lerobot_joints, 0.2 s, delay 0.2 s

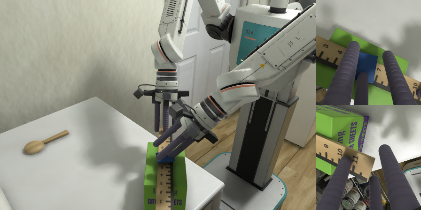R joints 144 -1 22 98 5 -29 11, 667 -8 120, 29 29 -91, 28 -94 -21, 47. L joints 139 14 21 94 6 -11 -7, 778 90 163, 58 -40 -71, -21 -91 35, 41. Torso joints 757. Camera 1119 430 605, -59 -61 -53, -73 69 0
{"right_j1.pos": 143.7, "right_j2.pos": -0.6, "right_j3.pos": 21.9, "right_j4.pos": 98.3, "right_j5.pos": 5.3, "right_j6.pos": -29.4, "right_j7.pos": 10.6, "right_grip.pos": 41, "left_j1.pos": 138.6, "left_j2.pos": 14.5, "left_j3.pos": 21.0, "left_j4.pos": 94.2, "left_j5.pos": 5.7, "left_j6.pos": -11.1, "left_j7.pos": -6.7, "left_grip.pos": 35, "t1.pos": 756.8}

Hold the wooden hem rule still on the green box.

{"right_j1.pos": 143.7, "right_j2.pos": -0.6, "right_j3.pos": 21.9, "right_j4.pos": 98.2, "right_j5.pos": 5.3, "right_j6.pos": -29.5, "right_j7.pos": 10.6, "right_grip.pos": 34, "left_j1.pos": 137.6, "left_j2.pos": 14.2, "left_j3.pos": 21.0, "left_j4.pos": 94.5, "left_j5.pos": 5.4, "left_j6.pos": -9.5, "left_j7.pos": -6.9, "left_grip.pos": 45, "t1.pos": 756.8}
